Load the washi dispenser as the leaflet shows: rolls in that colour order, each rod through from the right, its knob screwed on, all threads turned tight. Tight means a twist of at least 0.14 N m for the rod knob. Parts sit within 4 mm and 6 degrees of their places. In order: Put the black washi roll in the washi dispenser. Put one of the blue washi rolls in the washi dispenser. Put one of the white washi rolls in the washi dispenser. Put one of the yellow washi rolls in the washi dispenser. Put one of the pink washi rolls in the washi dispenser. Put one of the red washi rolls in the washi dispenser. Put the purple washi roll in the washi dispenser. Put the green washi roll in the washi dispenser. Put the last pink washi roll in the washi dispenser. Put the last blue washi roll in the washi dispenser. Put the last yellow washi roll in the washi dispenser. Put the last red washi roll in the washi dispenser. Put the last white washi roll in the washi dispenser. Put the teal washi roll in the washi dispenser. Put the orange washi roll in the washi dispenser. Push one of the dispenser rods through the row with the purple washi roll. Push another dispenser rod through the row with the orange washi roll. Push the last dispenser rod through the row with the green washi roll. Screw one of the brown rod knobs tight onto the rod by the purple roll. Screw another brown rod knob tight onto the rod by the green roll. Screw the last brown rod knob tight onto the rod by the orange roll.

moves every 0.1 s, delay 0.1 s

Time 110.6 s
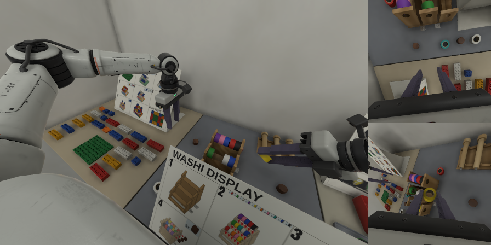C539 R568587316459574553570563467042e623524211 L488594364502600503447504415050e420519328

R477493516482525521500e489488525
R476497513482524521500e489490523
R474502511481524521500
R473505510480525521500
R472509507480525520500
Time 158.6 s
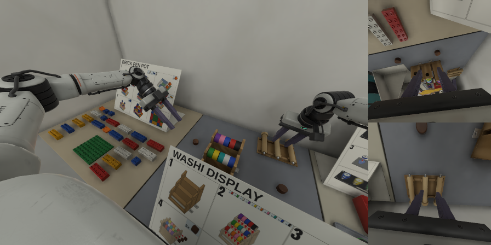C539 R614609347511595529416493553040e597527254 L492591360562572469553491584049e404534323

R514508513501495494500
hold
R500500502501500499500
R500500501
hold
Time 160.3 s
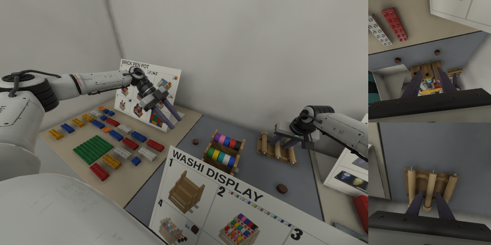C539 R619622352516594530412499547040e588543261 L492591360562572469553491584049e404534323

hold
R500499500500500500474
hold
R500500500
hold
hold
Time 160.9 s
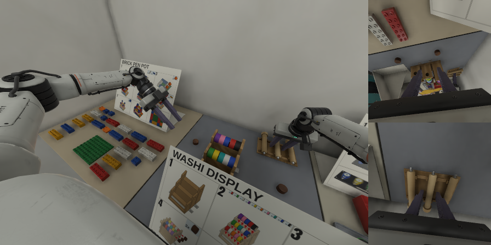C539 R619623352516594530412500547040e587544261 L492591360562572469553491584049e404534323

hold
hold
hold
R499486500500502500493
R498472498500505501500
R493468490498517502500
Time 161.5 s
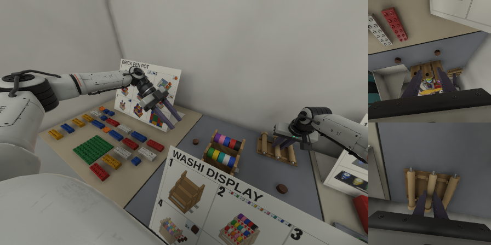C539 R619621352517594530412500548020e588542261 L492591360562572468553491584049e404534323

R485473482497530503500
R482480479496537502500
R481487478497539503500
R481495478498539502500
R481500478498539500500e489500506
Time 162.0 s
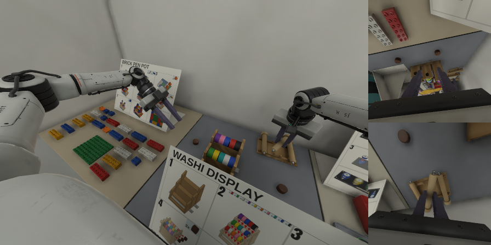C539 R611608344525596515450500586020e588528260 L492591360562572468553491584049e404534323

R480504478498539498500e488507507
R481509478499539496500
R481513479500538495500
R481515479500537495500e485515509
R484513483500531495500e488517506
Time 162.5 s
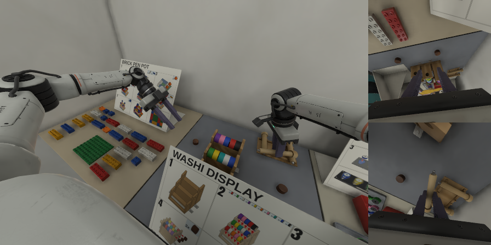C539 R601611332532594492521502598020e581530264 L492591360562572468553491584049e404534323

R488511487500522496500e490513506
R494506493500512498500
hold
hold
hold
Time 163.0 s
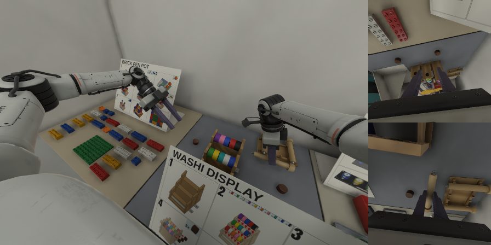C539 R596615326532593480553500585020e577535266 L492591360562572468553491584049e404534323

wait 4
R501499500
hold
hold
hold
R499512500
R499524500
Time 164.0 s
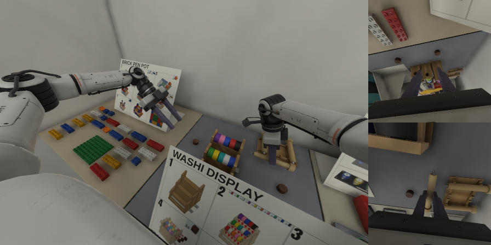C539 R596616326532593480553499585020e577535266 L492591360562572469553491584049e404534323

R499525500499500500500
R500518500500500500520
R500510500
hold
R500500500500500500500
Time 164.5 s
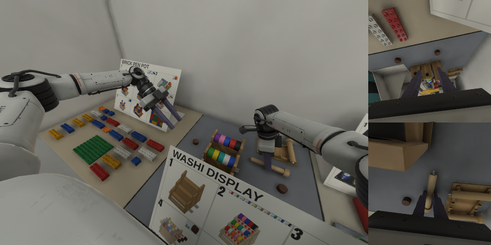C539 R596625326532593480553500585030e575542267 L492591360562572469553491584049e404534323

hold
hold
hold
hold
R500487500
R503475499501500503506
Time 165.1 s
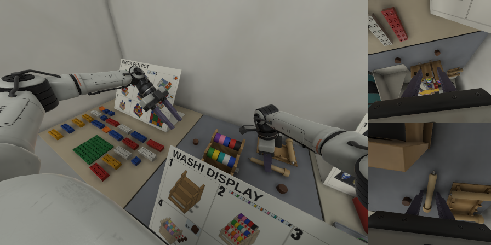C539 R595625326532593480553500585040e575542267 L492591360562572469553491584049e404534323

R510476494506500511500
R516484489512500519500
R521489486515501525500
R523494485517501529500
R521497486516500527500
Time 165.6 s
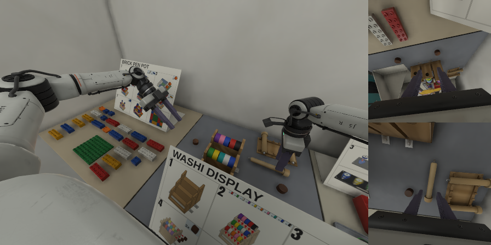C539 R602615322509599495553500585046e599530253 L492591360562572468553491584049e404534323

R517499489513500521500
R510499493508500513500
R504500497
hold
hold
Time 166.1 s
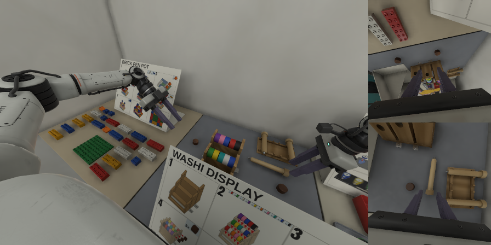C539 R609614317477596515553500585046e615535234 L492591360562572469553491584049e404534323

hold
hold
R501514500
R502527500500501500500
R502528499
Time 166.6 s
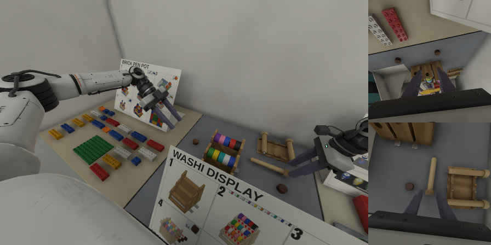C539 R610618317477596514554500584046e615536234 L492591360562572469553491584049e404534323

R501521499
R500511500
hold
hold
R500500500500500500476
hold
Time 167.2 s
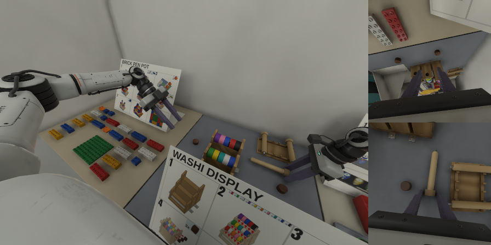C539 R610626317477596515554500584046e614541235 L492591360562572469553491584049e404534323

hold
hold
hold
hold
R500488500e501490499
R499475499
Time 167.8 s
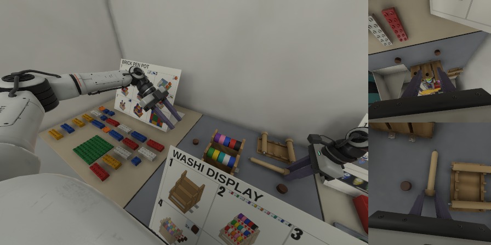C539 R610626317477596515554500584031e614541235 L492591360562572469553491584049e404534323

R495464495502500500500
R489459488504499499500
R481460482506499499500
R474467480507500499500
R473481490505500500500
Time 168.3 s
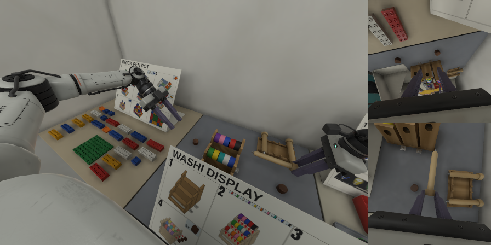C539 R604606311479595522554492584031e621527220 L492591360562572468553491584049e404534323

R477493502502499501500
R486499506
R495500503
hold
hold
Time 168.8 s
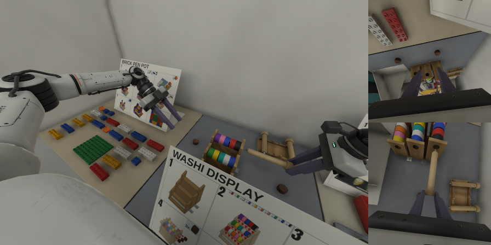C539 R596602311479595525553490584031e620526221 L492591360562572468553491584049e404534323

R494500504
R489500507
R487500508500501500500e495494510
R486500509e495495510
R482500510
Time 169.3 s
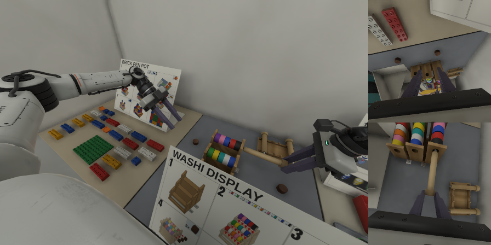C539 R592603313479595525554490584031e619525224 L492591360562572469553491584049e404534323

R480500513
R477500514
R475500515
R475500515
R476499515
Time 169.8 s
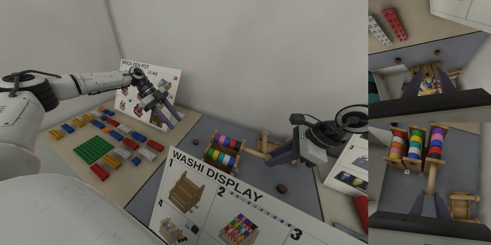C539 R580603320479595525554490584031e615525233 L492591360562572469553491584049e404534323

R476499515
R477499514
R482500511501500500500
R487500508
R489500507
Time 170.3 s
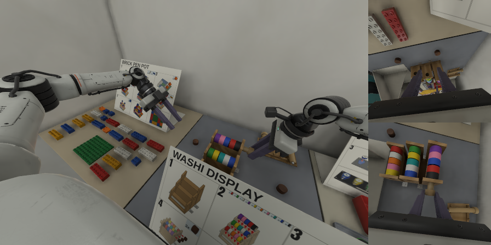C539 R568603328479595525554490584031e608525242 L492591360562572469553491584049e404534323

R489500507500500500515e491496509
R493500504
hold
hold
R500500500
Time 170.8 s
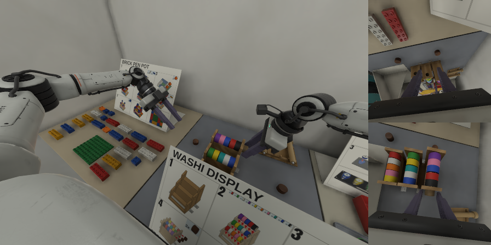C539 R564602331480595525554489584046e605523245 L492591360562572468553491584049e404534323

hold
hold
hold
R504488498500499500500
R509476497501496498494
R518479504504487492500
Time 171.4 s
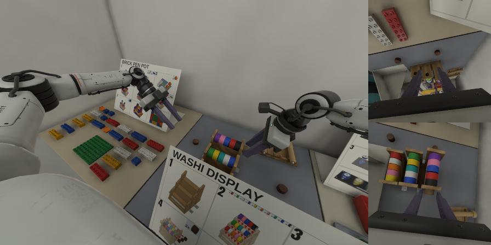C539 R565599330479595525553489584046e605523244 L492591360562572468553491584049e404534323

R526491512506478485500
R528502519507473481500
R528507521508471480500
R528511521508470479500
R528512522507471479500
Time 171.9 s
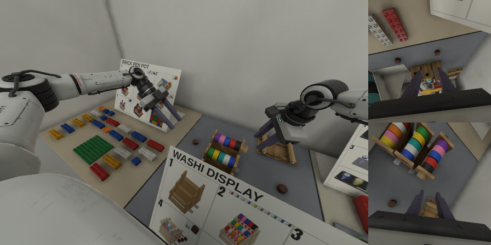C539 R579597338496595531504469595040e604522246 L492591360562572469553491584049e404534323

R528512522505471479500
R528513521504471478500
R528514521503472477500
R528515521502472476500
R527515522502473476500e492508508
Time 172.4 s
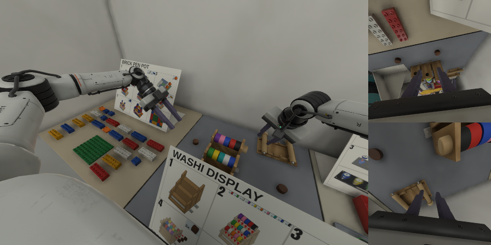C539 R595604350515590541442475577040e601526250 L492591360562572469553491584049e404534323

R525515521502474478500e493509508
R520512517501479482500
R515508512501485486500
R508504506501492492500
R503501502
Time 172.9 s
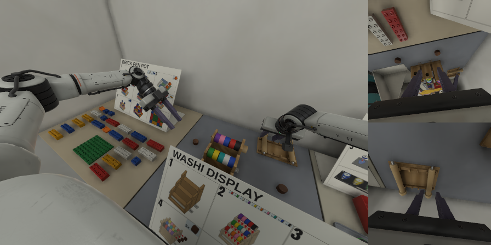C539 R606611358526582550412499548040e598531254 L492591360562572469553491584049e404534323

hold
R500500500500500500500
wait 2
R500514500
R501527500
R501528500
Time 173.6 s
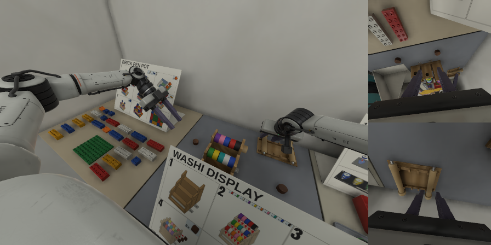C539 R606615359527582550412500547040e597533254 L492591360562572469553491584049e404534323

R500519501
R499510500
R500504500
hold
R500500500500501500474
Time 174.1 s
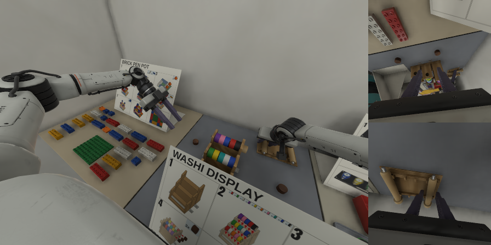C539 R606622359527582551412500547040e596538256 L492591360562572469553491584049e404534323

hold
hold
hold
hold
hold
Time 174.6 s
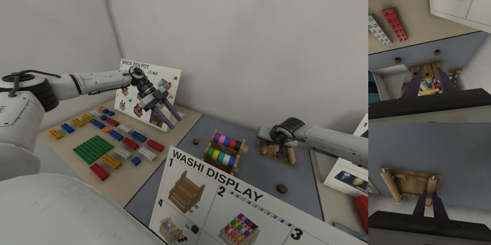C539 R606622359527582550412500548020e596538256 L492591360562572469553491584049e404534323

hold
R500500500500500500493
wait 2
R499485497500501500500
R496472492499505501500
R488473473497517503500
R478484454495529505500
R474492443495536505500
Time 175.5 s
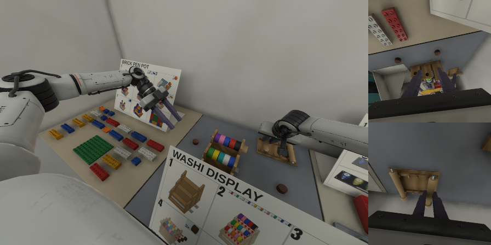C539 R603614353531584546418499558020e597531254 L492591360562572468553491584049e404534323

R471498438494539505500e489479504
R470501436495540503500e486484507
R469502436496540500500
R469504437497540497500
R469505437497539495500
